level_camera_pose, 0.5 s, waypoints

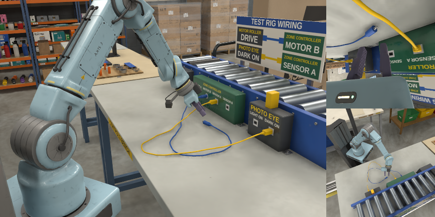R 127 393 1019, 59 81 -3, 5 1 100, 30. Base. Camera 448, -1 35 94, 100 4 0
R532598505559581497505501600030 B500500500

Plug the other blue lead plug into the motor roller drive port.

R534598501551581531448500585030
